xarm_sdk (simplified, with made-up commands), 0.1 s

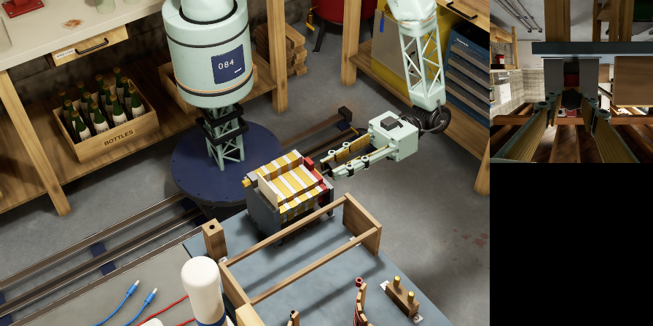R 775 -41 96, 0 -100 0, 99 0 14, 40. Base. Camera 1597 -715 1227, -62 31 -72, 52 85 -8
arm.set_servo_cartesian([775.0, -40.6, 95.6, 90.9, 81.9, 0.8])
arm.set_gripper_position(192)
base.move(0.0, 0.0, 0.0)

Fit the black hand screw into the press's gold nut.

arm.set_servo_cartesian([774.8, -39.6, 95.7, 91.1, 60.4, 1.0])
arm.set_gripper_position(147)
